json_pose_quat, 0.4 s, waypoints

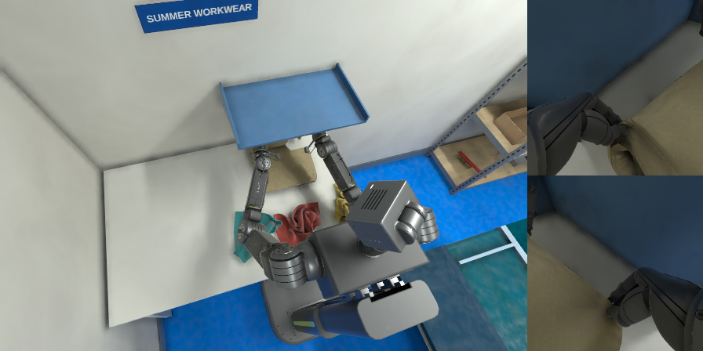R 713 -114 229, 89 18 -42, 41 8 91, 1, tips 10 29 104, 17 43 106, 3 43 108, -12 40 103, -23 40 92. L 715 93 230, 90 -14 -41, -41 6 -91, 0, tips 17 -35 104, 19 -47 107, 3 -42 106, -9 -37 99, -23 -40 91. Base. Camera -15 357 1214, 43 -19 -88, -30 -95 6
{"right": {"position": [0.713, -0.114, 0.229], "rotation": [0.341, 0.536, 0.651, 0.415], "gripper": 0.001, "thumb": [0.010, 0.029, 0.104], "index": [0.017, 0.043, 0.106], "middle": [0.003, 0.043, 0.108], "ring": [-0.012, 0.040, 0.103], "little": [-0.023, 0.040, 0.092]}, "left": {"position": [0.715, 0.093, 0.230], "rotation": [0.353, -0.547, 0.639, -0.410], "gripper": 0.000, "thumb": [0.017, -0.035, 0.104], "index": [0.019, -0.047, 0.107], "middle": [0.003, -0.042, 0.106], "ring": [-0.009, -0.037, 0.099], "little": [-0.023, -0.040, 0.091]}, "base": [0.000, 0.000, 0.000]}

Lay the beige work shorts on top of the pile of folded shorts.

{"right": {"position": [0.582, -0.112, 0.138], "rotation": [0.264, 0.586, 0.698, 0.316], "gripper": 0.000, "thumb": [0.019, 0.071, 0.075], "index": [0.015, 0.016, 0.090], "middle": [0.005, 0.025, 0.097], "ring": [-0.011, 0.038, 0.102]}, "left": {"position": [0.586, 0.097, 0.138], "rotation": [0.260, -0.582, 0.702, -0.318], "thumb": [0.020, -0.075, 0.074], "index": [0.014, -0.015, 0.089], "middle": [0.004, -0.029, 0.097], "little": [-0.023, -0.040, 0.092]}}
